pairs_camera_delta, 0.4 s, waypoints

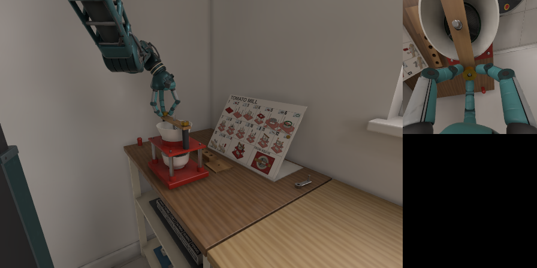R -150 -90 854, 1 95 32, -99 -4 15, 28, tips 0 -23 151, 19 11 152, -19 11 151. Base. Camera 420, -1 -95 -32

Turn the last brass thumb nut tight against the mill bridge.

position x=+1 y=+1 z=-2 rotation rx=-0.4 ry=-52.5 rz=-17.7 grip=+8 thumb thumb_x=+0 thumb_y=-2 thumb_z=+2 index index_x=+3 index_y=+2 index_z=+1 middle middle_x=-2 middle_y=+2 middle_z=+2 | base forward=+0 left=+0 turn_left=+0.0
